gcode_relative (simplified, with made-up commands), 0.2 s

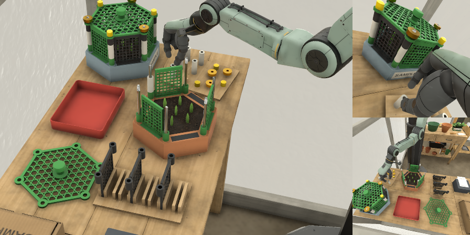R 330 -619 90, 12 -4 -99, 12 -99 5, 13, tips 20 34 149, 21 79 150, 8 53 89, -14 48 80. Camera 939 583 1038, -35 -66 -67, -90 44 3

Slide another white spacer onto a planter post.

G91 G1 X0.0 Y0.0 Z0.0 A0.0 B0.0 C0.0 S12.9
